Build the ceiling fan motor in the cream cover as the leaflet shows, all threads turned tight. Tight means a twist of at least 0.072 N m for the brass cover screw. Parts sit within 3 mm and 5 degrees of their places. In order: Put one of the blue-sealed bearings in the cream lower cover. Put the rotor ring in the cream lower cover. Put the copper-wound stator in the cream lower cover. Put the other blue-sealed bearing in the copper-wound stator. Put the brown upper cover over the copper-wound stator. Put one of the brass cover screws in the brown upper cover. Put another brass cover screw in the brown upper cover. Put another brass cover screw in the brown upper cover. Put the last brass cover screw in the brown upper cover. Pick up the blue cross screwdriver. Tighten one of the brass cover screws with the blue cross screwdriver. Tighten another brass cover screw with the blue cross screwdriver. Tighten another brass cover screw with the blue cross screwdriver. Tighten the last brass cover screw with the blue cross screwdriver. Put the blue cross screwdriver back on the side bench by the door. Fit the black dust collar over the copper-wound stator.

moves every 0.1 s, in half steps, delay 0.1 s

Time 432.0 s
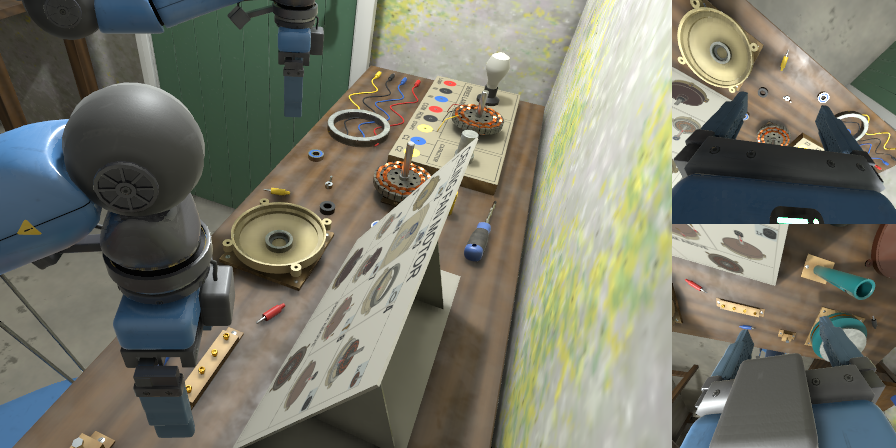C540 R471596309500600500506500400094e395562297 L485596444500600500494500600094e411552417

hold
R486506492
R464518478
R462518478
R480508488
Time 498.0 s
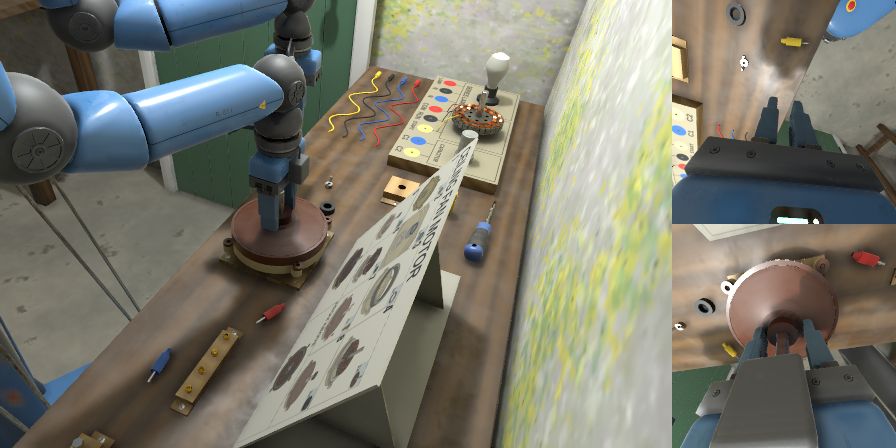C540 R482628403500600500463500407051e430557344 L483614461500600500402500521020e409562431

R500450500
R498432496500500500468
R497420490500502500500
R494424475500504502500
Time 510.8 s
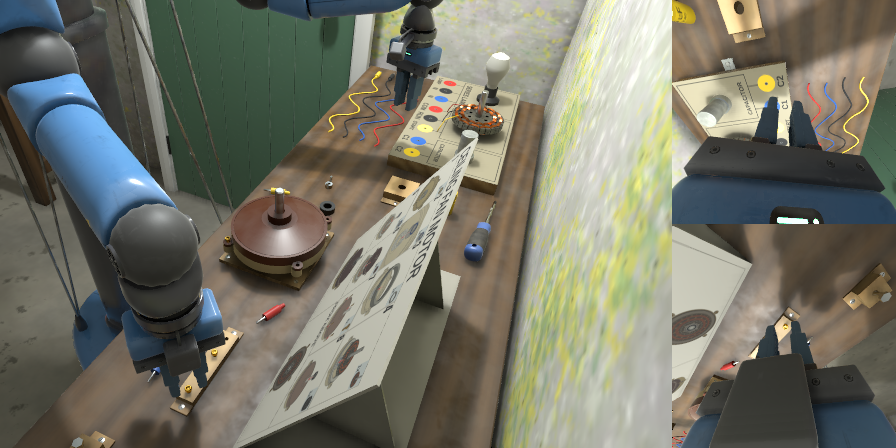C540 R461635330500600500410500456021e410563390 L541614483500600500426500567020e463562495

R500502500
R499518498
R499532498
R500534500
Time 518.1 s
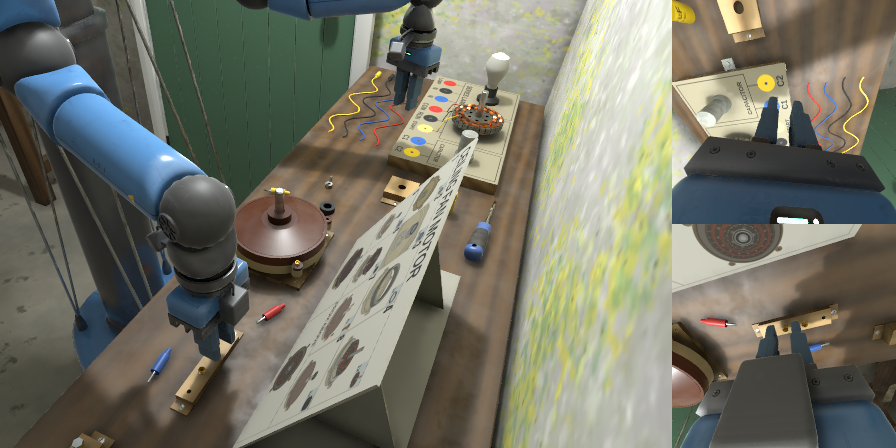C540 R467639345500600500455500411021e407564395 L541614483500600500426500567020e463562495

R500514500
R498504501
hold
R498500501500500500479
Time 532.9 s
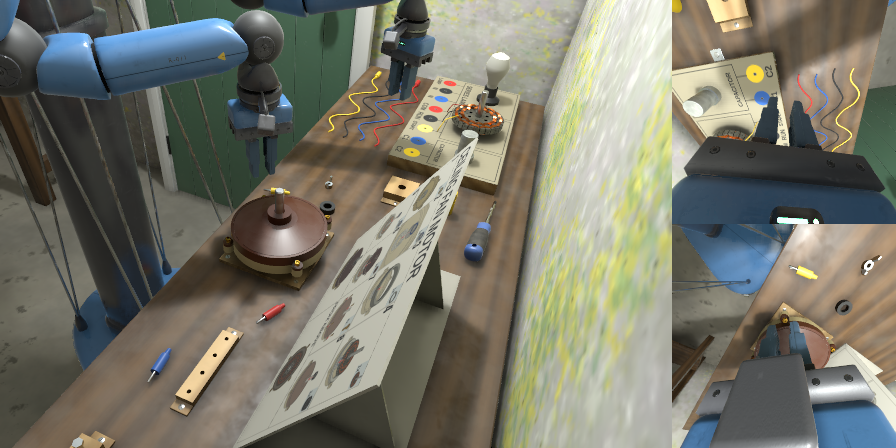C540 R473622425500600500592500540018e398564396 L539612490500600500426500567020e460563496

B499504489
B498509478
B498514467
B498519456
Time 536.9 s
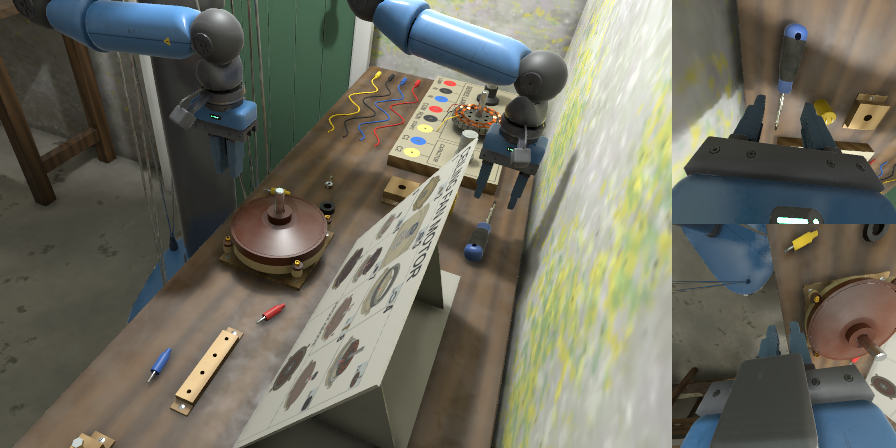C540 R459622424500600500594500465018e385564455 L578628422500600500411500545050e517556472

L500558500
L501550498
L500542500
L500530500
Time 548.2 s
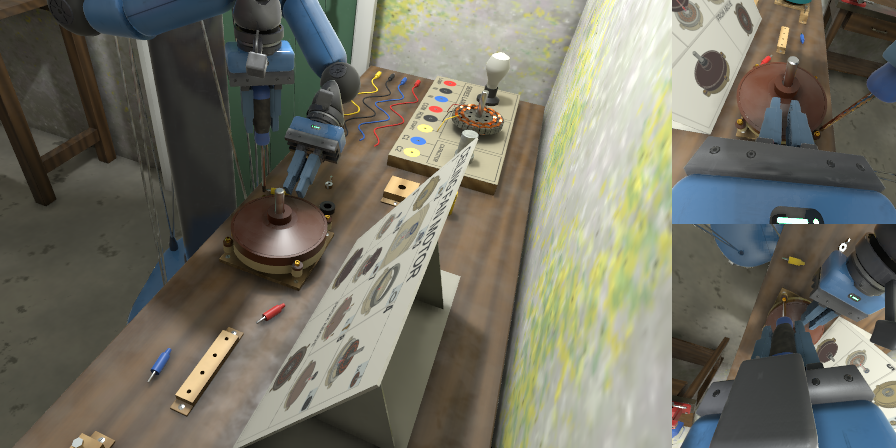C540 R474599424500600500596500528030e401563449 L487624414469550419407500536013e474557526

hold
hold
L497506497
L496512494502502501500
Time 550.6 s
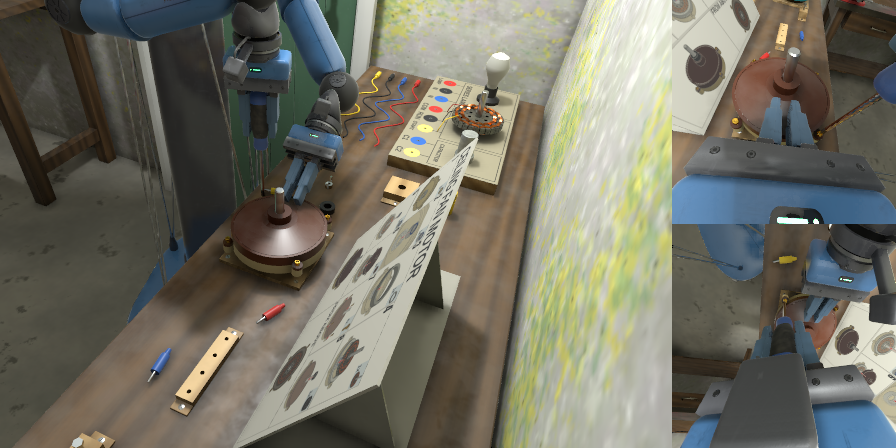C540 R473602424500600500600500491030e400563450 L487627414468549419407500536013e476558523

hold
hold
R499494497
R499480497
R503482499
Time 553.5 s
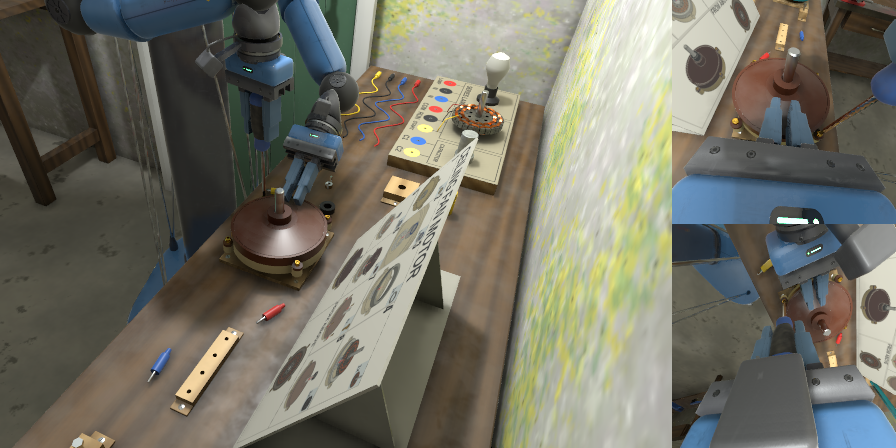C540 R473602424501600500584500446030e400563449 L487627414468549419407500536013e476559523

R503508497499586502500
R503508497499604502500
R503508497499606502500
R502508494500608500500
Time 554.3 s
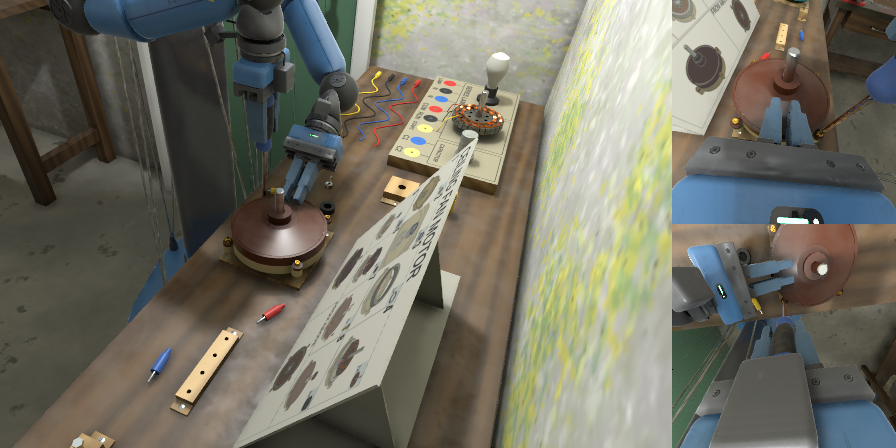C540 R474602423500600500457500410030e402563449 L487627414468549419407500536013e476559523

R500508494498608499500
R500508494500608500500
R500508494500608500500
R499508496498608499500
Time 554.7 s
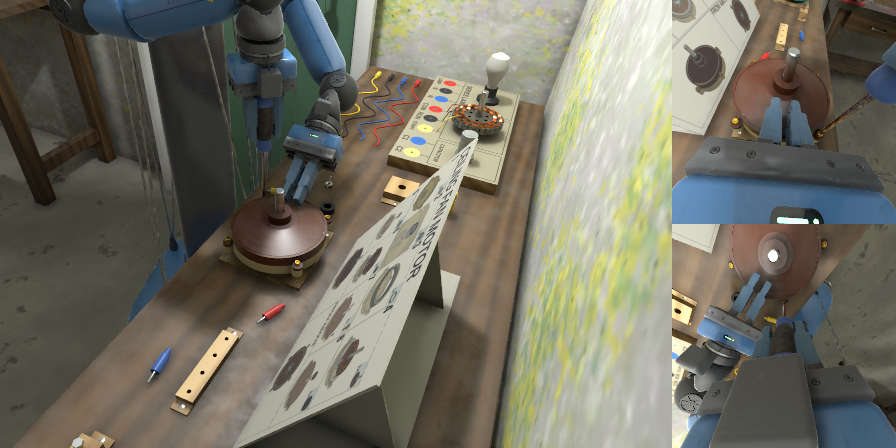C540 R474602423500600501405500469030e402563449 L487627414468549419407500536013e476559523

R499508496498608499500
R499508496498606499500
R498508495498606499500
R498508495498608499500
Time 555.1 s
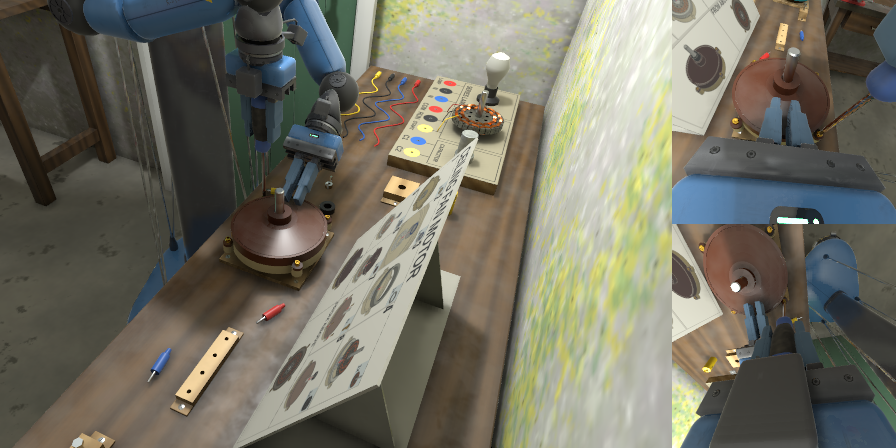C540 R474602423500600501412499547030e402563449 L487627414468549419407500536013e476559523

R499508496497608501500
R499508497497608501500
R499506497497600501500
R499498497498562499500
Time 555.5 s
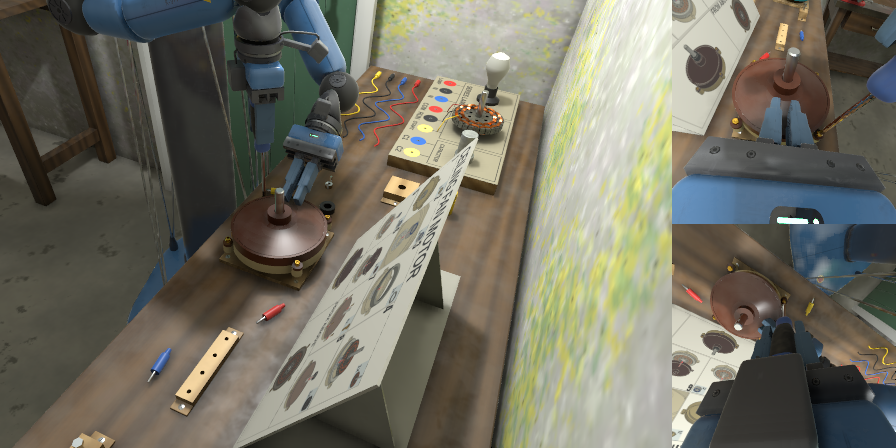C540 R473602423500600501473499596030e401563449 L487627414468549419407500536013e476559523

R499492496498516499500
R501492496497456501500
R503496499499406502500
R504498499500388500500
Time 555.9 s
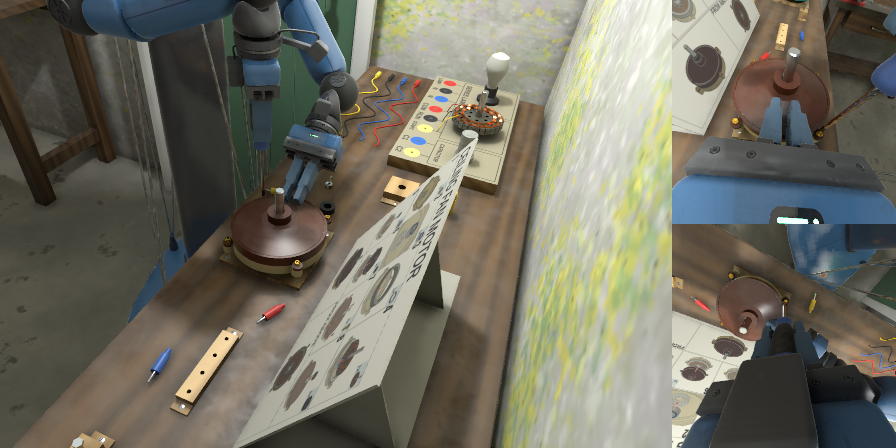C540 R473601422499600499466500594030e401563449 L487627414468549419407500536013e476559523

R505500498502386501500
R503500497502384501500
R503500499500384500500
R502500501500384500500
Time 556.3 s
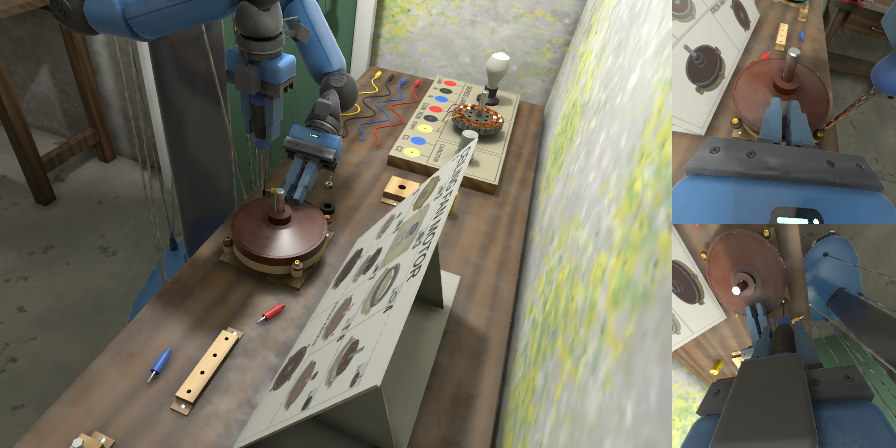C540 R474601422500600500406500534030e402563449 L487627414468549419407500536013e476559523

R502500501500384500500
R504500501502384501500
R504500501502382501500
R502500501500382500500
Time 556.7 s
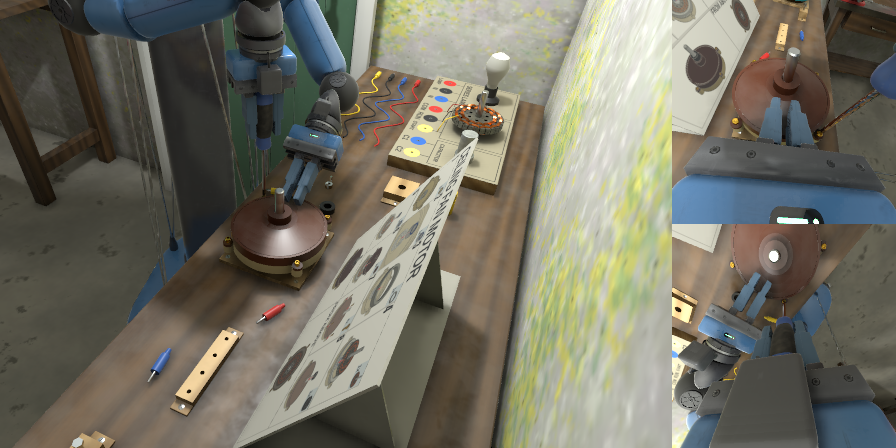C540 R474601423500600500414500449030e402563449 L487627414468549419407500536013e476559523

R500500500500384500500
R500500500500384500500
R500500500500384500500
R498500499499384502500
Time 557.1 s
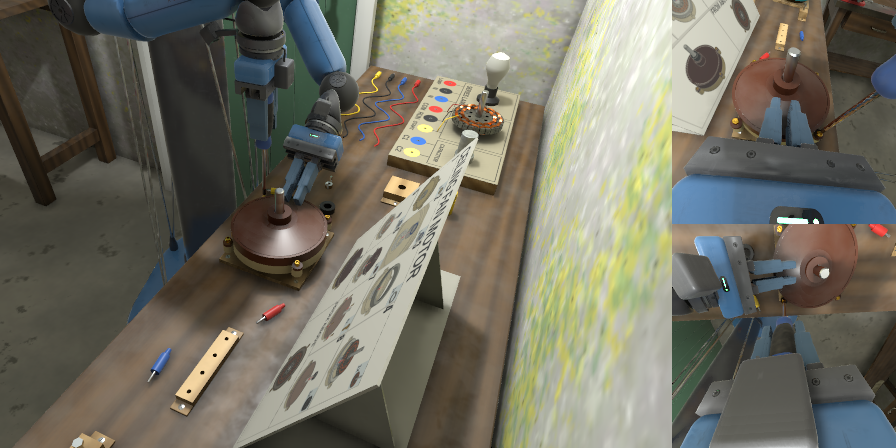C540 R474601423500600500486500401030e402563449 L487627414468549419407500536013e476559523

R498500499499384502500
R498500499500384500500
R498500499500382500500
R498500499500384500500
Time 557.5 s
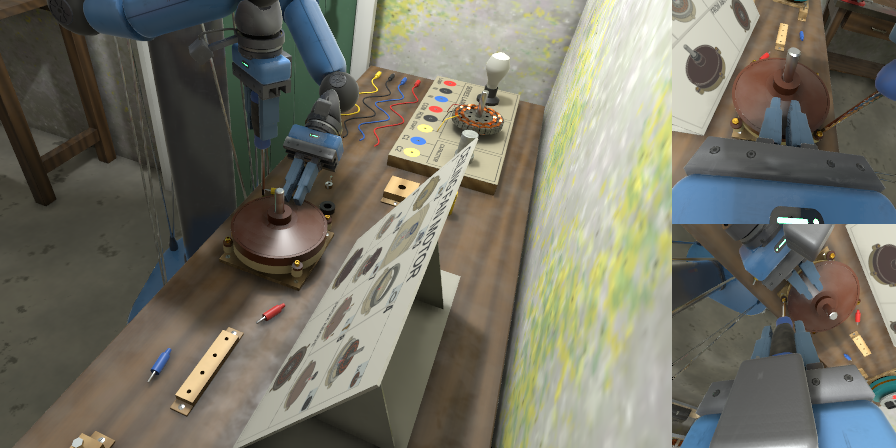C540 R473601424500600500568500427030e401563449 L487627414468549419407500536013e476559523

R499500497500384500500
R499500496500384500500
R499500496502392501500
R501500498500432500500
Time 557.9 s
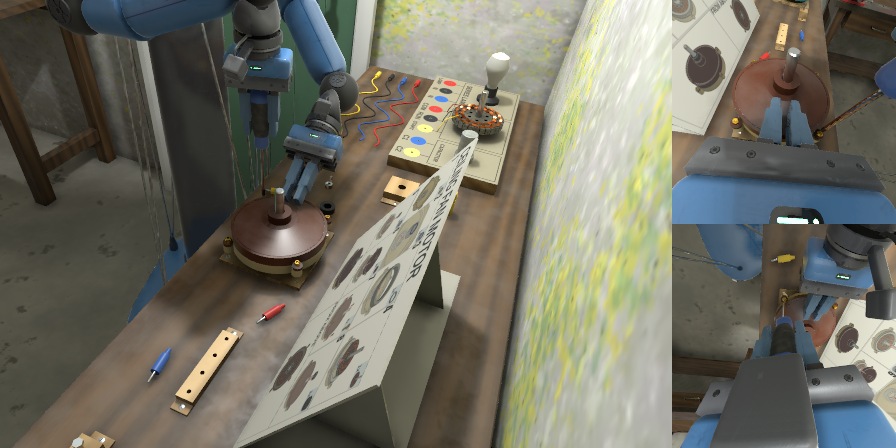C540 R473601423500600500600500506030e401563449 L487627414468549419407500536013e476559523

R501500498500476500500
hold
hold
R503508503
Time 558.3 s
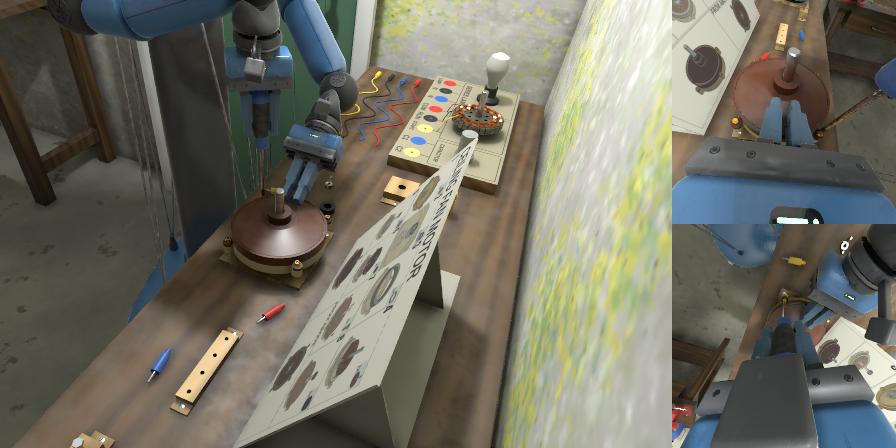C540 R473601423500600500597500525030e401563449 L487627414468549419407500536013e476559523

R504516506500508500500
R501512503500548500500
R501506498500592500500
R501508496502614501500
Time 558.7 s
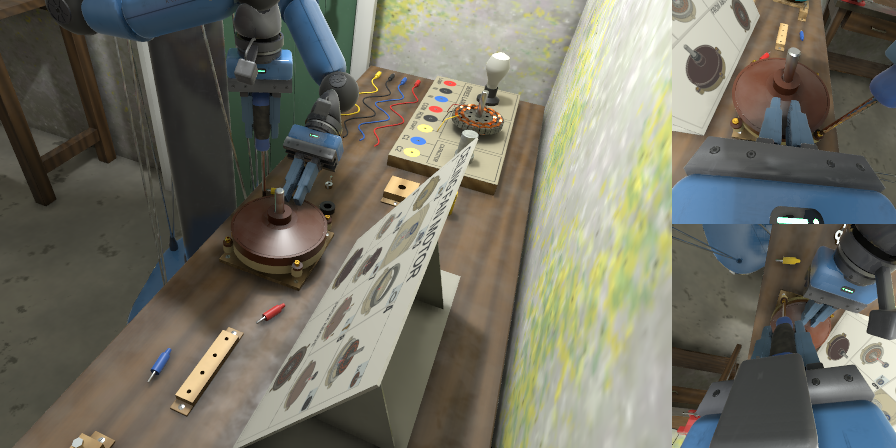C540 R473602424500600499600500501030e401563450 L487627414468549419407500536013e476558523

R501508496502618501500
R501508498500618500500
R501508498500618500500
R503508497500618500500
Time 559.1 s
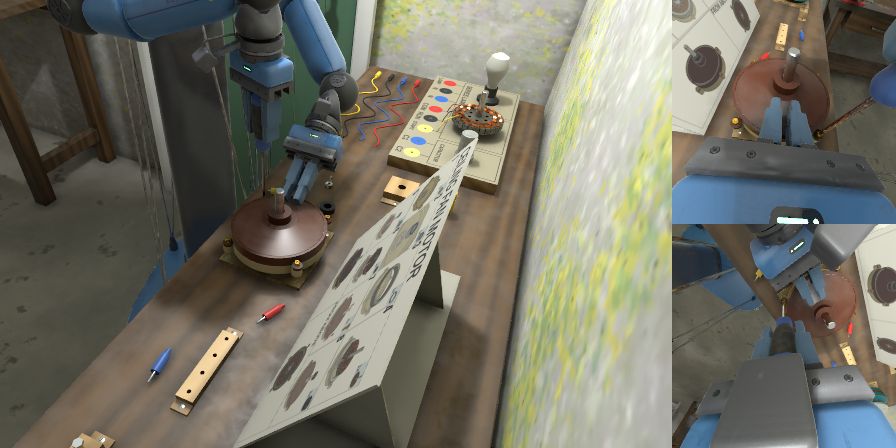C540 R474602424500600500564500423030e401563449 L487627414468549419407500536013e476559523

R503508497500618500500
R501508496500618500500
R502508494500618500500
R502508494500618500500
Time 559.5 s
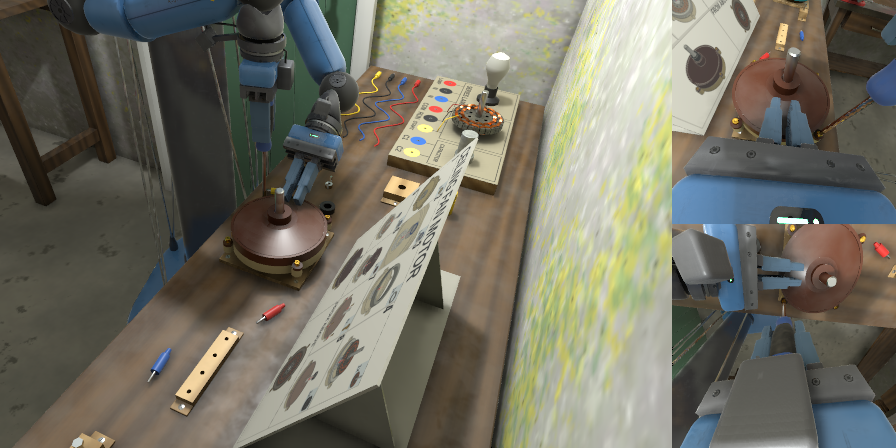C540 R474602424500600500481500402030e401563449 L487627414468549419407500536013e476559523

R500508494500618500500
R500508494501618498500
R500508494498618499500
R499508496498618499500
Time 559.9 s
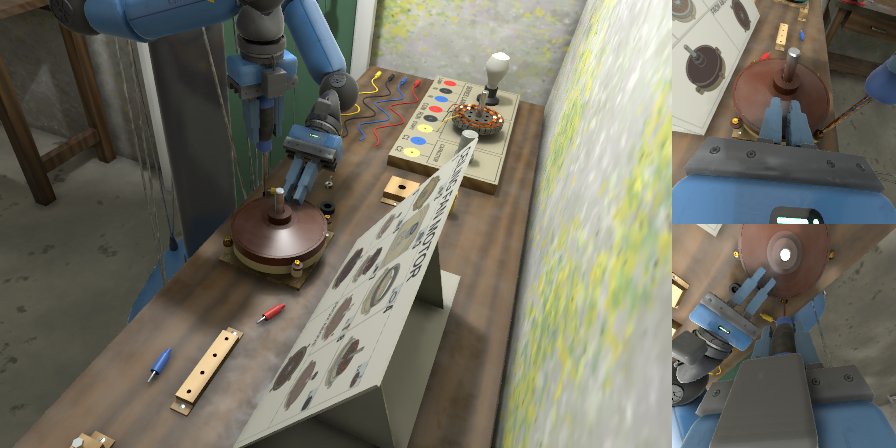C540 R474602423499600501412500453030e402563449 L487627414468549419407500536013e476559523

R499508496498618499500
R498508495498618499500
R498508495498620499500
R498508495498620499500
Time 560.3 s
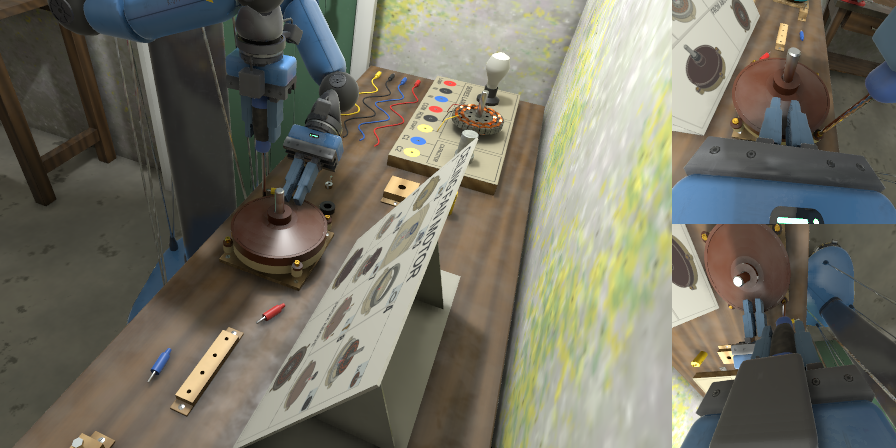C540 R474602423499600501408499539030e402563449 L487627414468549419407500536013e476559523

R498508495498618499500
R498508495498618499500
R499506497497610501500
R499498497497568501500
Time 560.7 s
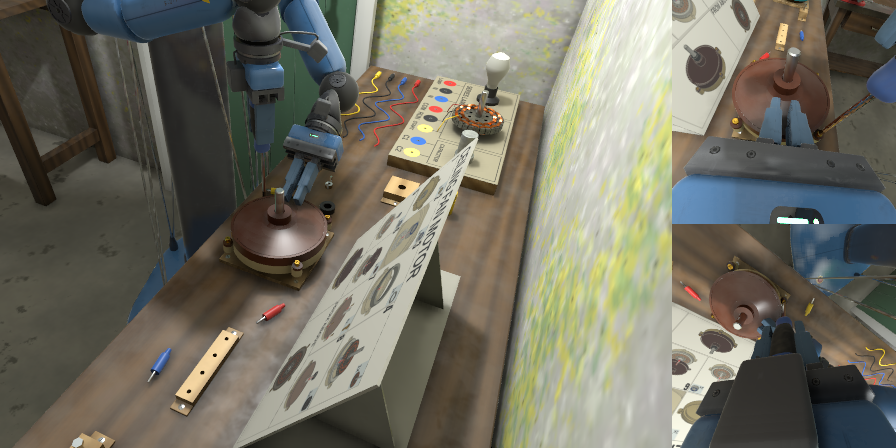C540 R473602423500600501472499596030e401563449 L487627414468549419407500536013e476559523

R499492496497516501500
R501492496497456501500
R503496497500408500500
R503498497500388500500
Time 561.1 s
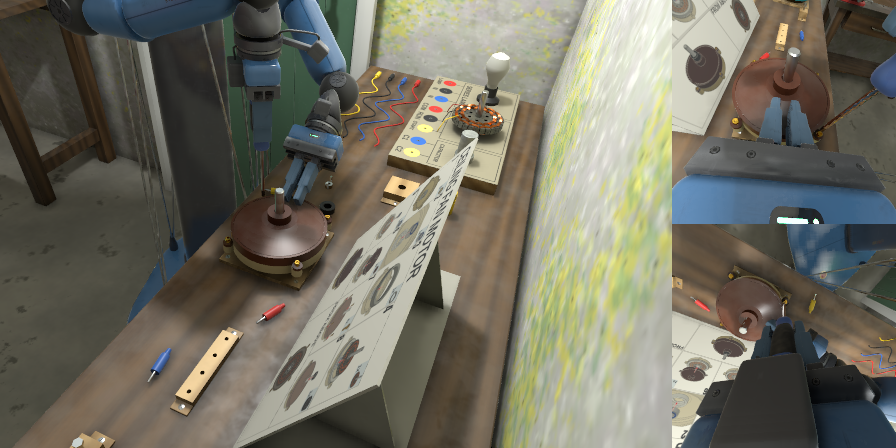C540 R473601422499600500466500594030e401563449 L487627414468549419407500536013e476559523

R504500499500384500500
R504500499502384501500
R504500499502384501500
R503500499500384500500
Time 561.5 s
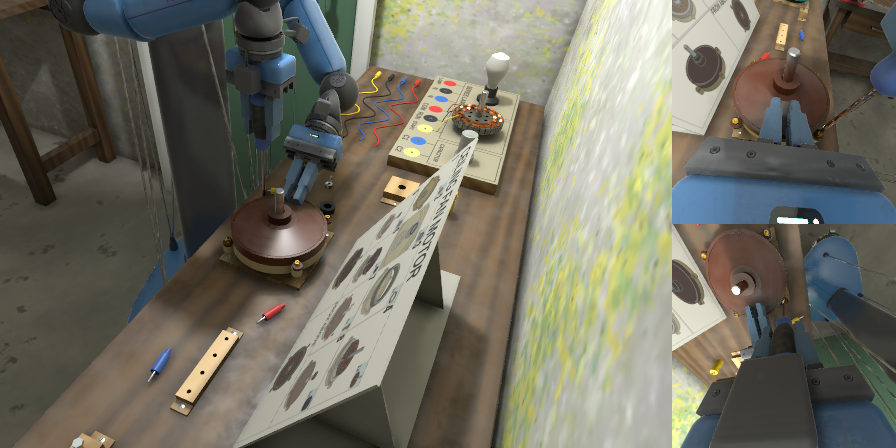C540 R474601422500600500406500534030e402563449 L487627414468549419407500536013e476559523

R502500501500384500500
R502500501500384500500
R502500501500384500500
R502500501499384502500
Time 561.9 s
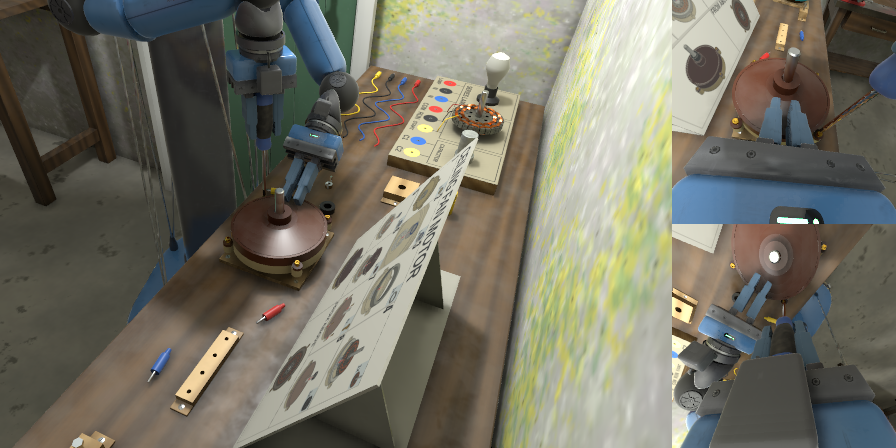C540 R474601423500600500414500449030e402563449 L487627414468549419407500536013e476559523

R501500503499382502500
R499500502502382501500
R500500500502384501500
R500500500500384500500
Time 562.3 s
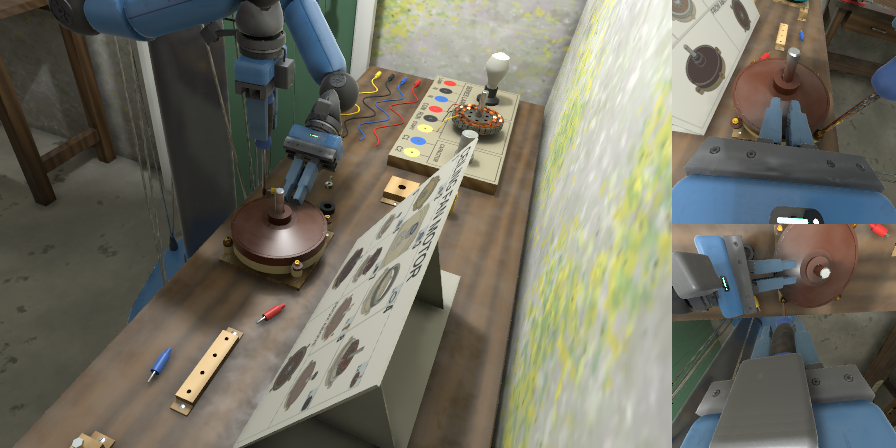C540 R474601424500600500486500401030e402563449 L487627414468549419407500536013e476559523

R498500499500384500500
R498500499500384500500
R498500499500384500500
R499500497499384502500
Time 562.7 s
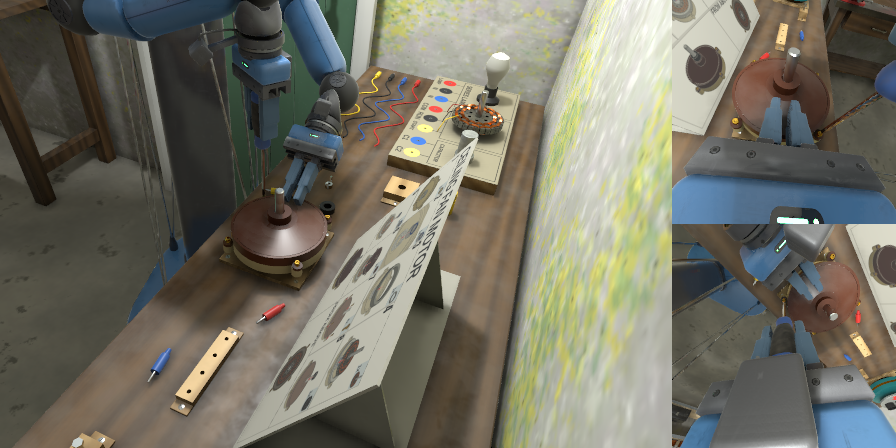C540 R474601424500600500568500427030e401563449 L487627414468549419407500536013e476559523

R499500497499382502500
R499500497500382500500
R497500497500392500500
R499500497500434500500
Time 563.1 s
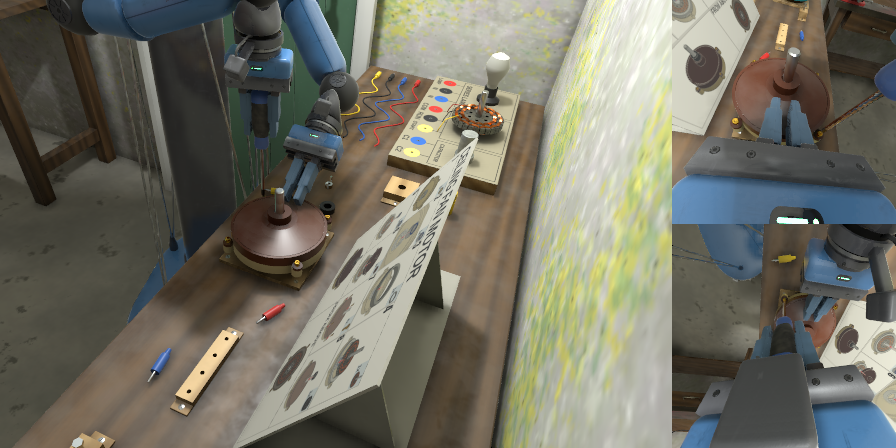C540 R473601424500600500600500506030e401563449 L487627414468549419407500536013e476559523

R501500498500476500500
hold
hold
R504508501
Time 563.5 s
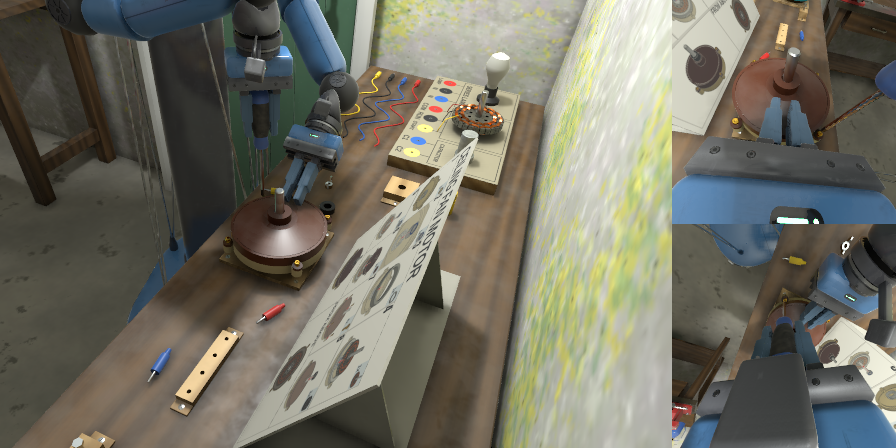C540 R473601424500600499597500526030e401563449 L487627414468549419407500536013e476559523

R507516505502508501500
R504512501500550500500
R501506498500594500500
R499508496501614498500
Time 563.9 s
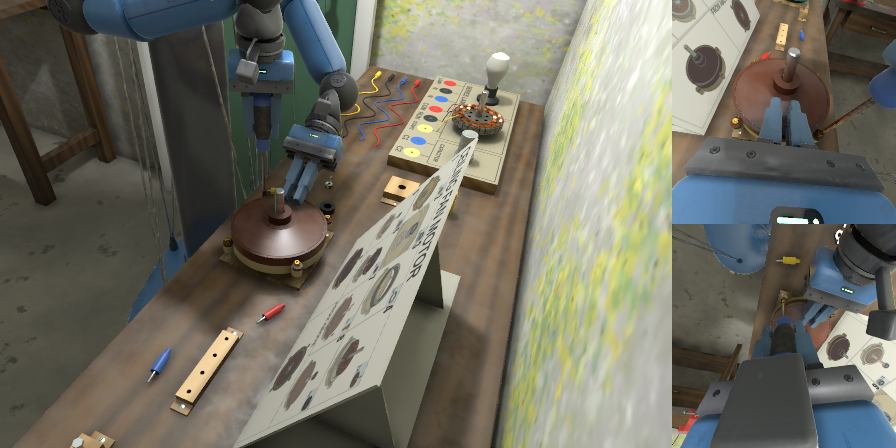C540 R474602424499600499600501500030e401563449 L487627413468549419407500536013e476558523

R501508496500616500500
R501508498500618500500
R501508498500618500500
R503508497500618500500
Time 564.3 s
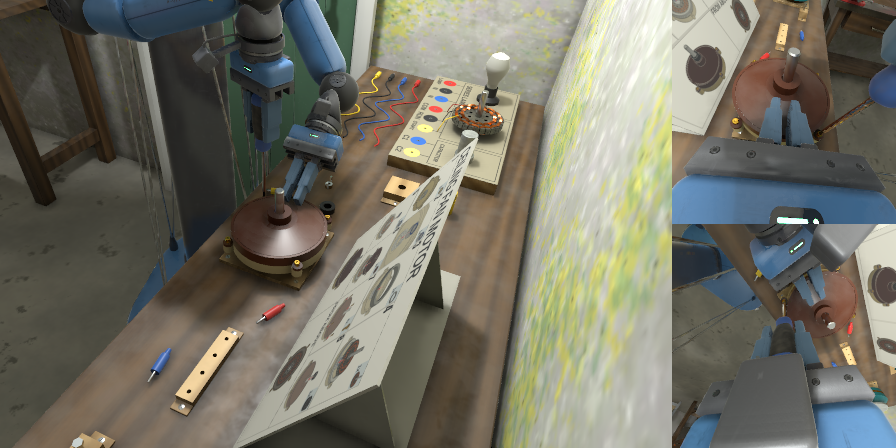C540 R474602424500600500564500423030e401563449 L487627414468549419407500536013e476559523

R503508497500618500500
R501508496500618500500
R502508494500618500500
R502508494500618500500
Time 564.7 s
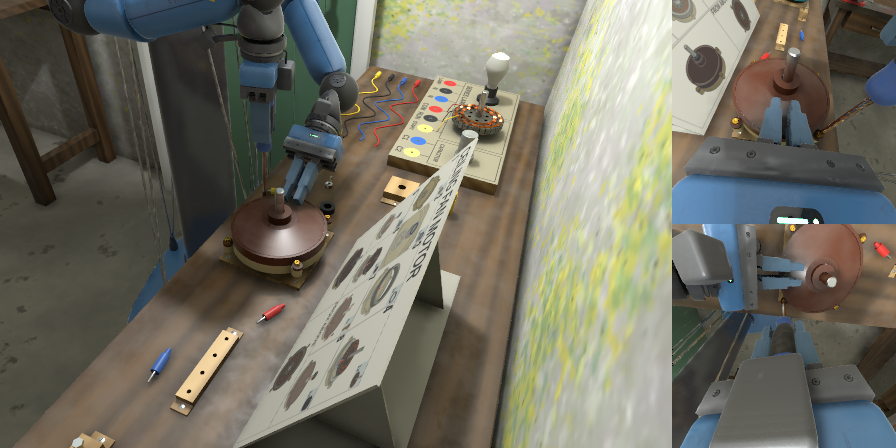C540 R474602424499600500481500402030e402563449 L487627414468549419407500536013e476559523

R500508494498618499500
R499508496499618497500
R500508494499618497500
R500508494498618499500
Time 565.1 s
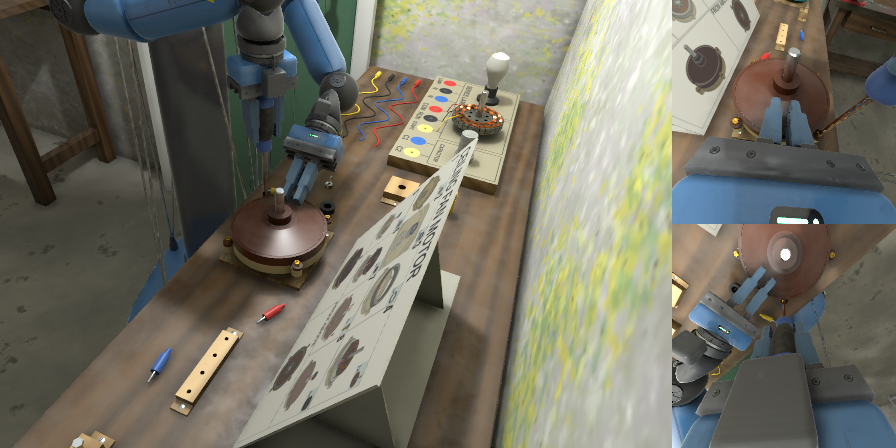C540 R474602423499600500412500453030e402563449 L487627414468549419407500536013e476559523

R500508494498620499500
R498508495498618499500
R498508495498618499500
R498508495498618499500
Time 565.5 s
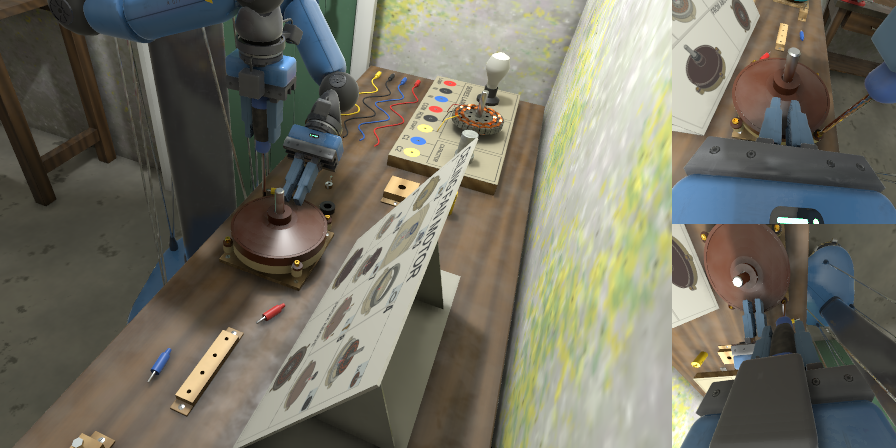C540 R474602423499600501408499539030e402563449 L487627414468549419407500536013e476559523

R498508495497618501500
R497508497497618501500
R497506497496610501500
R499498497496570501500
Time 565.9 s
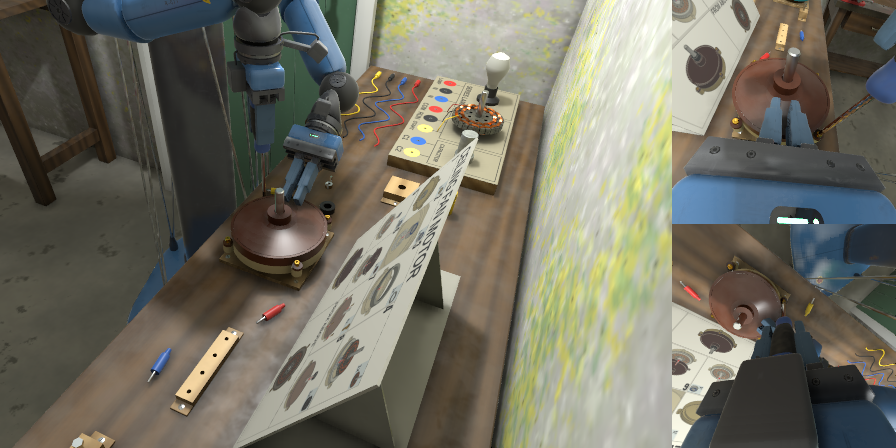C540 R473602423500600501471499596030e401563449 L487627413468549419407500536013e476559523

R499492496497518501500
R501492496497456501500
R503496497500406500500
R503498497502388501500
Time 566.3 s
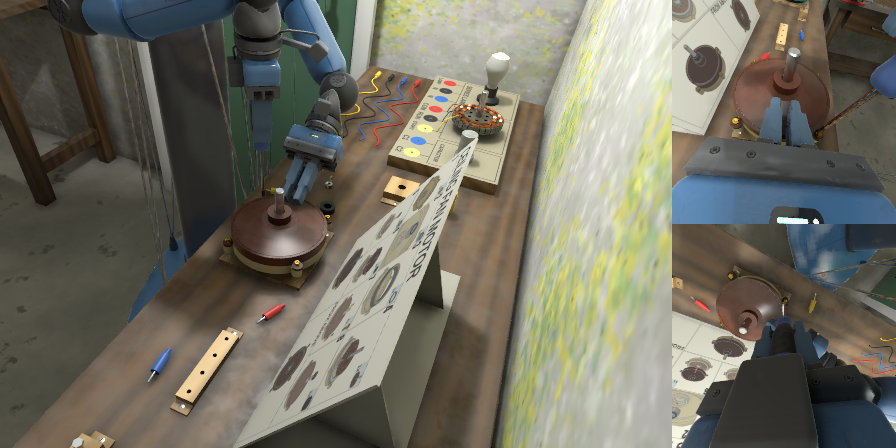C540 R473601423500600499466500594030e401563449 L487627413468549419407500536013e476559523

R503500499502384501500
R504500499500384500500
R504500499500384500500
R504500499500384500500
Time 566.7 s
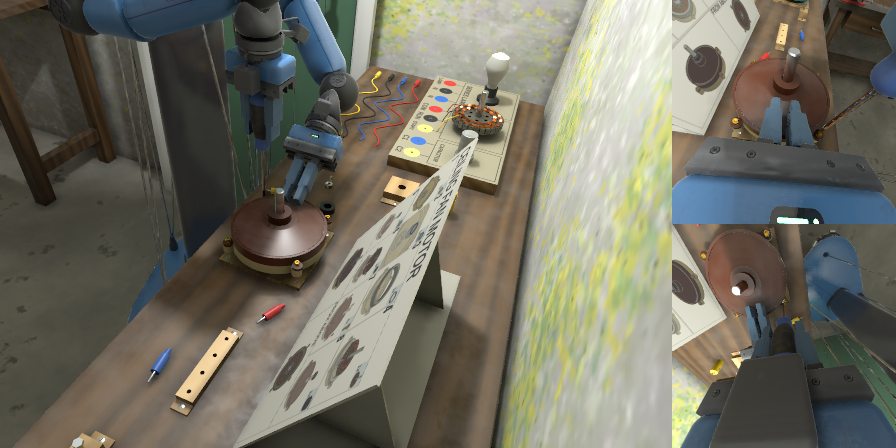C540 R474601422500600500406500534030e402563449 L487627413468549419407500536013e476559523

R502500501500384500500
R502500501500384500500
R502500501501384503500
R502500501501384503500
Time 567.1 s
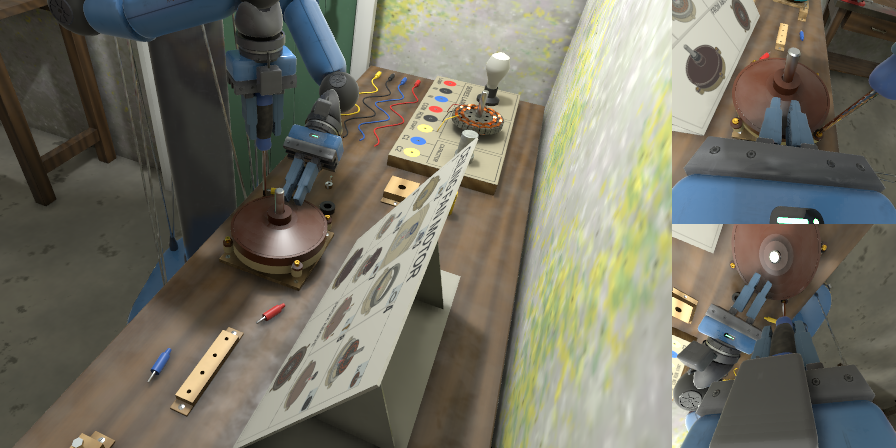C540 R474601423500600500414500449030e402563449 L487627413468549419407500536013e476559523

R502500501500382500500
R499500502500384500500
R499500502500384500500
R500500500500384500500
